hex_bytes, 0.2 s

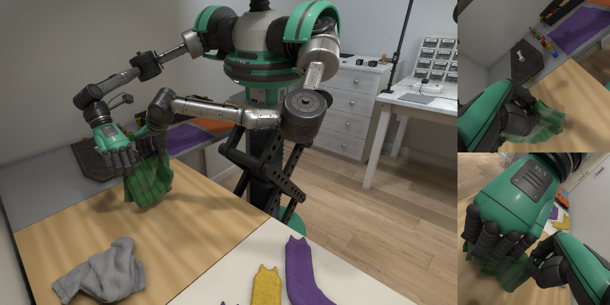R -309 402 631, 2 100 -2, 69 -3 -73, 0, tips 16 45 121, 21 59 125, 4 60 124, -13 57 121, -28 59 109. L -231 403 698, 0 100 0, 70 -1 -72, 0, tips 16 -44 122, 21 -59 124, 4 -58 124, -12 -56 122, -28 -57 109. Base. Camera 1330, -2 50 87, 100 5 0

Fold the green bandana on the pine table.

7FF93D8158227EB7FDFFF80080080080080080080080080080080080080080080080093480E800800800FE8800800800800800800800800800800800800800800800800800800
